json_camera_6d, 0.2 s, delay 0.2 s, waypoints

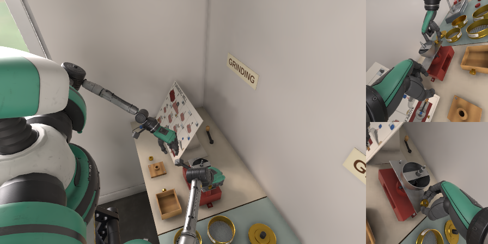R 110 268 908, 3 77 64, 63 -51 59, 15, tips 16 31 124, 25 63 125, 7 61 125, -10 40 59, -21 40 54. L -57 145 1028, 19 80 57, -91 -7 40, 25, tips 15 -19 125, 15 -74 125, 6 -43 74, -10 -40 66, -21 -39 59. Base. Camera 906, -2 -77 -64
{"right": {"position": [0.110, 0.268, 0.908], "rotation": [-0.774, -0.386, 0.501, 0.633, -0.507, 0.585], "gripper": 0.015, "thumb": [0.016, 0.031, 0.124], "index": [0.025, 0.063, 0.125], "middle": [0.007, 0.061, 0.125], "ring": [-0.010, 0.040, 0.059], "little": [-0.021, 0.040, 0.054]}, "left": {"position": [-0.057, 0.145, 1.028], "rotation": [-0.360, 0.599, -0.716, -0.914, -0.073, 0.399], "gripper": 0.025, "thumb": [0.015, -0.019, 0.125], "index": [0.015, -0.074, 0.125], "middle": [0.006, -0.043, 0.074], "ring": [-0.010, -0.040, 0.066], "little": [-0.021, -0.039, 0.059]}, "base": [0.000, 0.000, 0.000]}

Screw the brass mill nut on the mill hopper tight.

{"right": {"position": [0.109, 0.267, 0.909], "rotation": [-0.559, -0.516, 0.649, 0.829, -0.368, 0.421], "gripper": 0.001, "thumb": [0.019, 0.065, 0.108], "index": [0.022, 0.047, 0.119], "middle": [0.005, 0.046, 0.117], "ring": [-0.010, 0.041, 0.058], "little": [-0.021, 0.041, 0.051]}, "left": {"position": [-0.057, 0.145, 1.028], "rotation": [-0.347, 0.602, -0.719, -0.919, -0.066, 0.389], "gripper": 0.025, "thumb": [0.015, -0.019, 0.125], "index": [0.015, -0.075, 0.125], "middle": [0.006, -0.043, 0.074], "ring": [-0.010, -0.040, 0.066], "little": [-0.022, -0.039, 0.059]}, "base": [0.000, 0.000, 0.000]}
